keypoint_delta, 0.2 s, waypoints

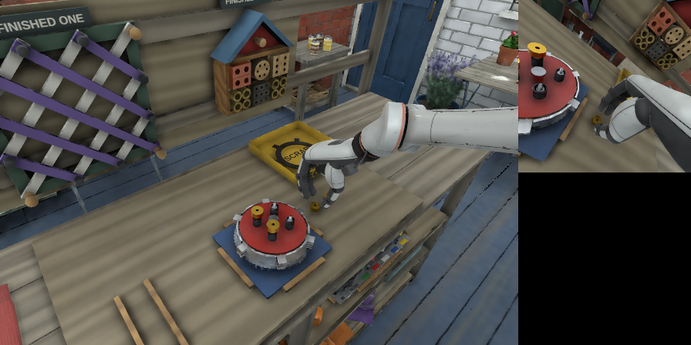R 164 549 589, 0 100 0, -64 0 77, 31, tips 21 41 177, 34 93 178, 9 92 178, -14 58 93, -30 56 85. Base. Camera 614, 2 63 78, 100 -3 0

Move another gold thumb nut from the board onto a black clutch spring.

R501506499t500500500i500500500m500500500r500500500l500500499 B500500500
